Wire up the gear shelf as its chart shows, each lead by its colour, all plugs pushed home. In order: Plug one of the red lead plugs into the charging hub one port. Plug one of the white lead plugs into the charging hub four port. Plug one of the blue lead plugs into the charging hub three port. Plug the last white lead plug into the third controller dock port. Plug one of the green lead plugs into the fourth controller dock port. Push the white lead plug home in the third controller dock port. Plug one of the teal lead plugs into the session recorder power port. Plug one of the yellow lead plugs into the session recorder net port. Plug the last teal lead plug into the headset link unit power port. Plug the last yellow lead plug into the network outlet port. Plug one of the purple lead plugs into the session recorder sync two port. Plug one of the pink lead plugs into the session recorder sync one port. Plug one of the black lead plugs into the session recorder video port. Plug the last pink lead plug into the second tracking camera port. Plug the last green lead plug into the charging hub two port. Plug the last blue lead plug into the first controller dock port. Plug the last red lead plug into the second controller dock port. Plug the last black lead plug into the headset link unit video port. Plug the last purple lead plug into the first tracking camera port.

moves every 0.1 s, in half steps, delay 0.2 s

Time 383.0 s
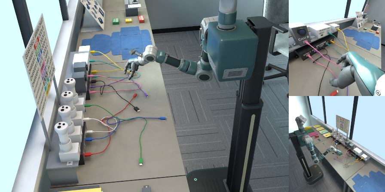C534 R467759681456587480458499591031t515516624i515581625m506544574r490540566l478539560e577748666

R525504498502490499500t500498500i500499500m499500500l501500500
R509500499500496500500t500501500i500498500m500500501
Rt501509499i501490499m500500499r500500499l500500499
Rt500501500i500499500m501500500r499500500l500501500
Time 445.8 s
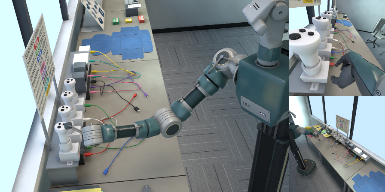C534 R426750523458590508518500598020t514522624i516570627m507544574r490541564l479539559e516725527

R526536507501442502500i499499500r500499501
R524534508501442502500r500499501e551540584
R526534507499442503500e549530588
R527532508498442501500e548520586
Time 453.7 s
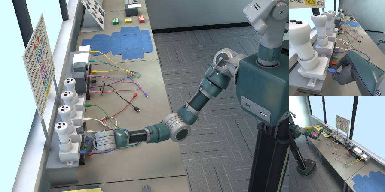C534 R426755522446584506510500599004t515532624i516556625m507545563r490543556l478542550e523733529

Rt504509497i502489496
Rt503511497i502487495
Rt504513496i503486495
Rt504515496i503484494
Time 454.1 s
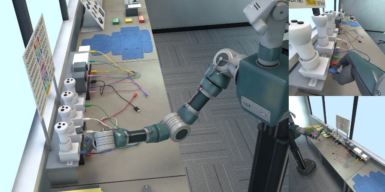C534 R426755522446584506510500599004t515532624i516556626m507545563r490543556l478542550e523732529

Rt504519494i503480492
Rt504521493i503478490
R497498499i501476489
R500498500t501515494i497486493
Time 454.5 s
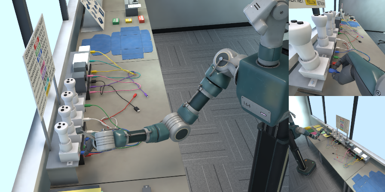C534 R426755522446584506510500599000t516538623i523550624m507545563r490543556l478542550e523732529

R502496499i501484492
R502496499t502499502i499503502m499499512r500497511l501497509
Rt502499502i499503502
R503498501t502501502
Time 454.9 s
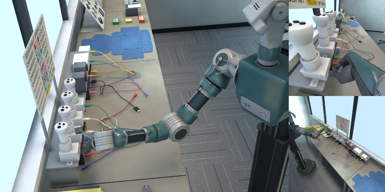C534 R425755522446584506510500599000t512540622i518548624m507545563r490543556l478542551e522732528

R507498500t502504501
R517498501t501505500
R524498501t502508497i501491497m500500499r500501499
R519498499t502505498i501493498m500500497r500500497l501500497
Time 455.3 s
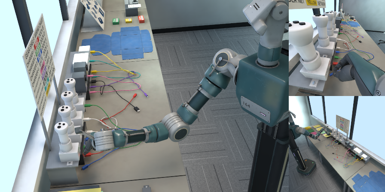C534 R425755522446584505510500599000t514540625i517552626m506544574r490540566l479539559e522732528

Ri501494498
Rm500500497r500500497
Rm501500497r500500497l500501498
Rt501503499i500499500m500500498r500501499l500501499
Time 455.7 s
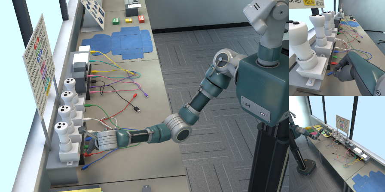C534 R428755522446584506510500599000t514540624i517550625m506544572r490540564l479539557e525734529

Ri500501500m500500501r500501501l500500501
Ri501500500
Rt501505498i501498499
Rt501504499i500499500
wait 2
Rt501506498i501497499m500500499r500500499
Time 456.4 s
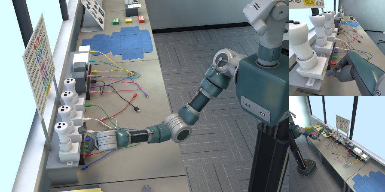C534 R428755522446584506510500599000t514539624i517550625m506544571r490541563l479539557e525734529

R508494502500498500500t501505498i501497499l500500499
R530478509501494497500t501500499i500502500m500499500r499500500l500501500
R548470521500488493500t501493500i499511501m500500502r500500502l500500502
R544492538501474487500t501489500i498516501m500500504r500500502l500500502
R530524552502462482500i498514500r500500502l500500502
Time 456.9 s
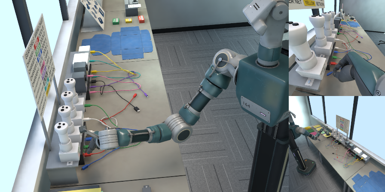C534 R430753523447585505508500600000t514539624i518550625m506544571r490541563l479539557e526736530

R522540558502458477500l500500501
R519542557503458476500t500498500r500499501
R519542554506458477500i499501500e521510578
R522540555509458477500t500501500
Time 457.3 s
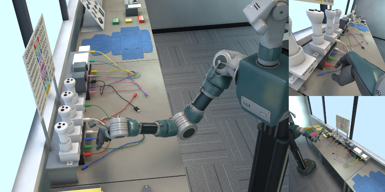C534 R438757533458591494484500599011t515528624i516565626m506544575r490541565l478539559e533742543

R522538555512458478500
R521538553511460481500
R517546544509466484500
R514552532507476488500
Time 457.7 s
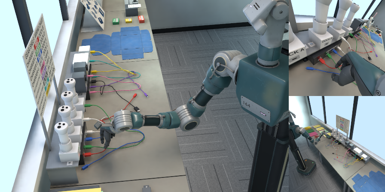C534 R442766545478597489454499589011t515529624i515565626m506544575r490540566l478539559e538744560

R508546519506486494500
R504534507
R503520501
R504508499500500500500
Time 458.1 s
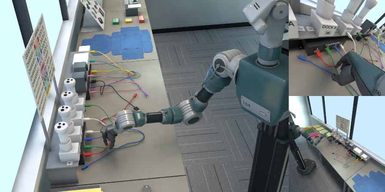C534 R445776552489599492438500578011t515529624i515565626m506544575r490540566l478539559e543744568

R503500501
hold
hold
R502500499
R496510498
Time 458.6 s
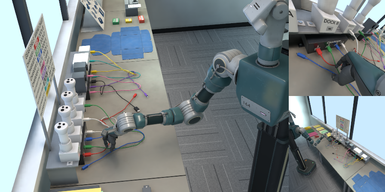C534 R445779552489599492437499578011t515529624i515565626m506544575r490540566l478539559e544745568

R491520497
R489526495
R492528496
R497524495500500500500
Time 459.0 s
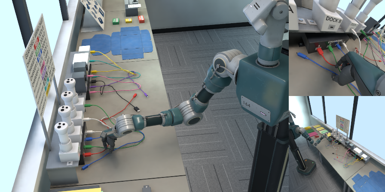C534 R444783552489599492437500578011t515529624i515565626m506544575r490540566l478539559e543745567

R501516497
hold
R502502499i500499499
Ri500499499
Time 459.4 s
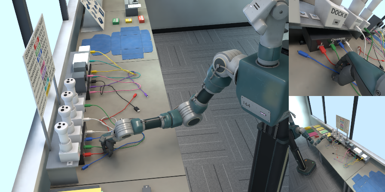C534 R443787551489599492437499578011t515529624i515565626m506544575r490540566l478539559e542745566

hold
Rt500502500i500498500
Rt500504501i500497501
R503500501
Rt501505500i501496500
Rt501507500i501494500
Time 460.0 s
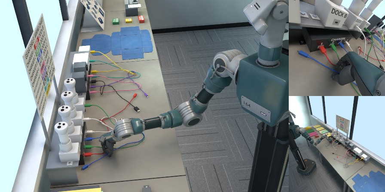C534 R443787551489599492437500578008t514530625i515562626m506544575r490540566l478539559e542745566

Rt501508499i501494500
Rt500507499i500495500
Rt500507499i500494499
Ri501494499
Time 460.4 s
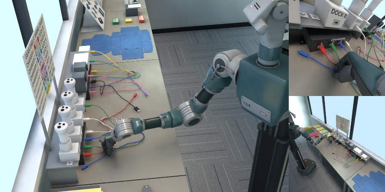C534 R443787551489599492437500578000t515536625i516556626m506544575r490540566l478539559e542745566

R503498501t500506500
R504492499t500507500i501494499e497496509
R512466497500504500500t500508499
R526442492500508500500t500506499i500496499
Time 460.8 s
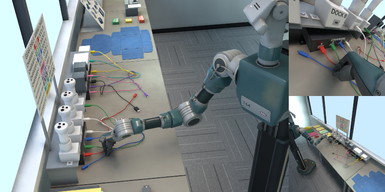C534 R443787551489599492437500578000t515539625i517554626m506544575r490540566l478539559e542745566

R557454481500518500500t501513496i502487496m500500499r500500499
R587482468500530500500t502521492i504479492m500500497r500500497l501500497
R603498460500538500500t503527488i505473488
R602504458500538500500m500500497r500500497
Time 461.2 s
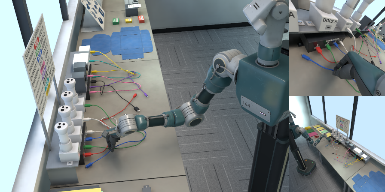C534 R451778549488599493445500584000t515540626i516554626m506544574r490540565l478539559e544746566

R588516466500532500500m500500497r500500497l501500498e547520466
R570530472502526499500m500500497l500500498e541514475
R544536483501516497500m500500497r500500497l500500498
R521532491499506498500m500500497r500500497l500500498
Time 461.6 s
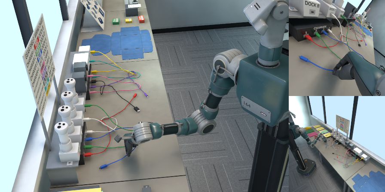C534 R470780541486599496468500595000t516541625i516553626m506544570r490540562l479539556e556751558

R506518498m500500497l500501498
Rm500500497r500501498l500501498
Rm500500497l500501498
Rm500500497r500501499
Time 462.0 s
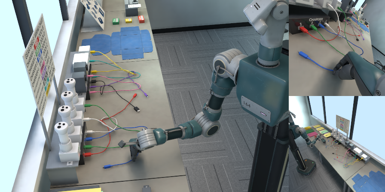C534 R474786540487599496472500596000t516541625i516553626m506544566r490540559l479540553e561752555

R502500499m500501498r500501499l500501499
hold
Rt501523490i504478490m500501500
R503496501t500508495i501492496m500499505r500499502l501499503
R503494501t499491498i499509499m500498508r500499506l501498507
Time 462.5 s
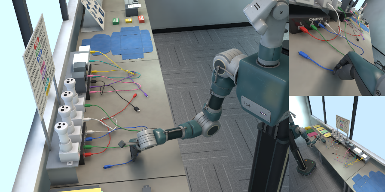C534 R474786540487599496472500596000t516541625i516553626m506545563r490541557l478541551e561752555

R503492501t500485499i499515499m500500507l500499505
R502486499t500483500i499518500m500500503l500499503
R502474499t500489500i499512500m500500502r500500502l500500502
R510470501t500496500i500504500m500500502r500500502
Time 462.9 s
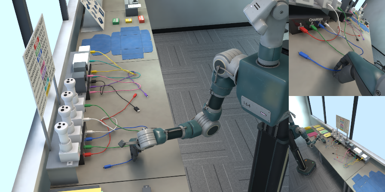C534 R474785540487599496472500596002t515534624i516559625m506543570r491540562l479540557e561752556

R520472501t500501500i500499500m500500502l500500502
R523480502m500500502r500500502
Rm500500502
hold
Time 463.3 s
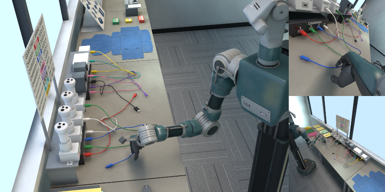C534 R476780540487599496472500596018t515524624i516570625m506544572r491540564l479539559e561752556

hold
hold
hold
hold
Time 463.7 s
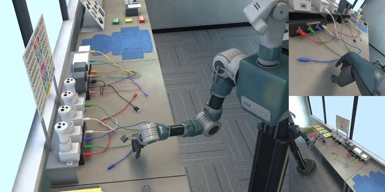C534 R477779540487599496472500596017t515525624i516569625m506544574r491540566l478539559e562752556

R487486494500490507500t500501500i500498500
R467476491496478515500t500503500i500497500
R451478487492466520500t501510498i501491498m500500498r499501498l500500498e491492537
R440484485489460524500t500501500i500499500m500500501r499500500l501500500e492490549
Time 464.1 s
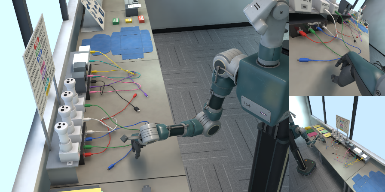C534 R476778539485599496470500595016t515525624i516569625m506544574r491540566l478539559e561752557

R433484482486456526500t500498501i499501501m500500501r500500501
R433486482484456523500t499495501i499504501m500500501l500500501
R441498484486462519500
R452514489488470515500
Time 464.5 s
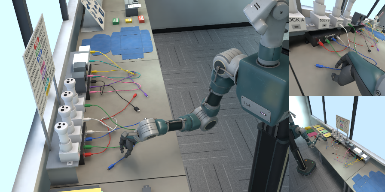C534 R463774536473595482445500583011t515529624i516566625m506543574r490540565l479539559e559750565

R472526494492482510500
R492530498496492505500
R500522500
R502510499500500500500
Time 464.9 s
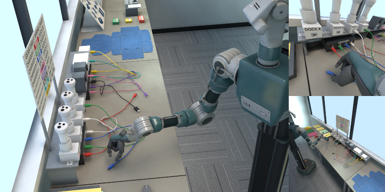C534 R452776533469590468428500569014t515526624i515567625m506544574r490540566l478539559e557748571

hold
hold
hold
R496510486
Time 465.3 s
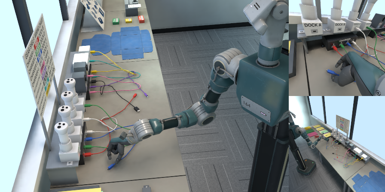C534 R452780533469589467427500568014t515526624i515567625m506544574r490540566l478539559e558749571

R489524476
R492532481
R500528493500500500500
R503518501e498498504
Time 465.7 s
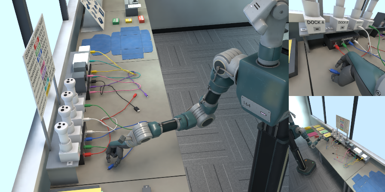C534 R450783529469589467427500568014t515526624i515567625m506544574r490540566l478539559e557749568

R504508499
R505500497
R510496493
R512494492
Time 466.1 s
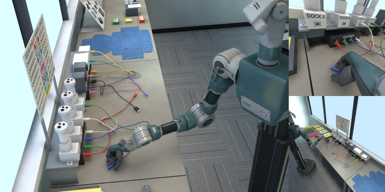C534 R450787529469589467427500568014t515526624i515567625m506544574r490540566l478539559e557749568

R511492491
R511492491
R511492491
R512494492
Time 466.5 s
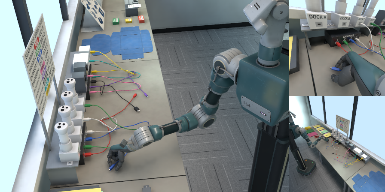C534 R452786527469589467427500568014t515526624i515567625m506544574r490540566l478539559e558750567

R510496493
R511498491
R511500491
R510502493
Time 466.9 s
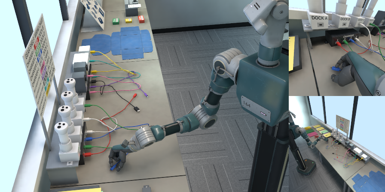C534 R454785526469589467427500568014t515526624i515567625m506544574r490540566l478539559e559750566

R508502494
R508502494
hold
Ri499498500
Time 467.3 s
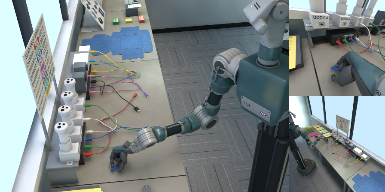C534 R455785525469589467427500568015t515526624i515569625m506544574r490540566l478539559e560750566

hold
R503494498i499497500
R504484502
R501472523i500499500
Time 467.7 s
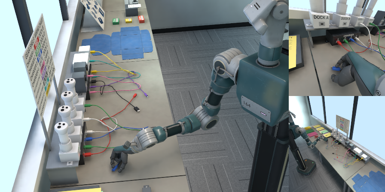C534 R456785524469589467427500568014t515526624i515568626m506543574r490540566l478539559e561751566

R499472542
R499480532i500501500
R501492512
hold
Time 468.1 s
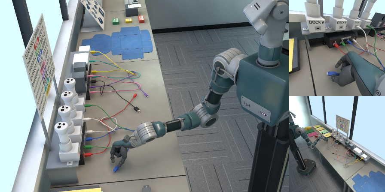C534 R455780530469589467427500568014t515526624i515567626m506543574r490540566l478539559e561750569

hold
hold
R502504499500482500500e493490533
R499508496500464500500
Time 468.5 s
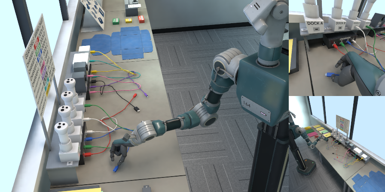C534 R455780530469589467427500568014t515526624i515567626m506543574r490540566l478539559e561750570

R499508496500456500500
R498508494500458500500
R499518491500474500500
R499526491
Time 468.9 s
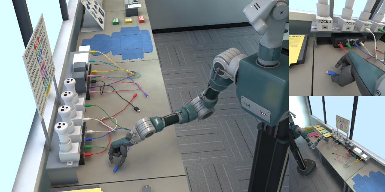C534 R455782529479589461412500548014t515526624i515567626m506543574r490540566l478539559e559746579

R500524493
R499516496
hold
hold
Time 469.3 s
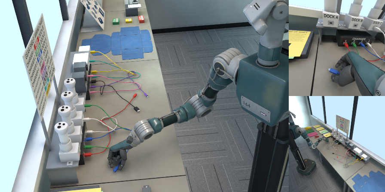C534 R454787528482589459409500541014t515526624i515567626m506543574r490540566l478539559e557745581

Rt500502500i500496500
R503502501t500504500i500494500
hold
Rt500504500i501493499
Rt500504500i501493499
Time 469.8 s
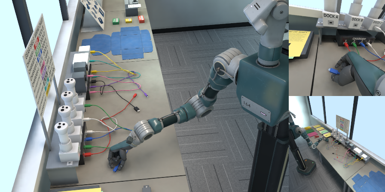C534 R454787528481589459409500541011t515528624i515565626m506543574r490540566l478539559e557745581

Ri501494500
R502500499t499504500i500496500
R502498499t499502499i500498499
R502490499t500509497i501491496m500500498r500500498l501500499
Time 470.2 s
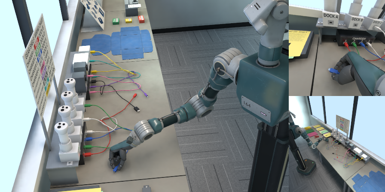C534 R454787528482589459409500541005t516531624i516558626m506543574r490540566l478539559e557745581

R502476499t501515495i502486494m500500497r500500497l501500497
R503448501t501510497i501492497m500500497e488486518
R503432501t501507498i501494498m500500497r500500497
R503446501m500500497r500500497l500500498
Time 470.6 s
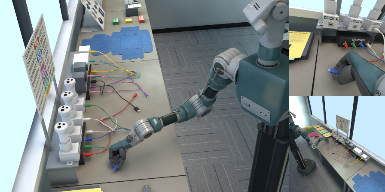C534 R454784528482589459409501542003t515533624i516557625m506544572r490540564l479539558e557745581

R502472499m500500497l500500498
Rm500500497r500500497l500501498
Rm500500497r500500497l501501498
hold
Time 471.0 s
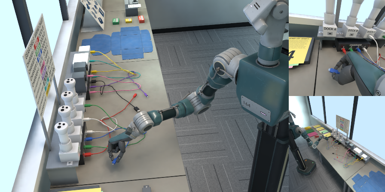C534 R454774528482589459409500542003t515532624i516557625m506544569r491540561l479539555e555742584

Rm500500497r500501498l500501498
R502494499
R499470498500508500500
R493446497498520501500m500501498r499501499l500501499
R484450494498536501500
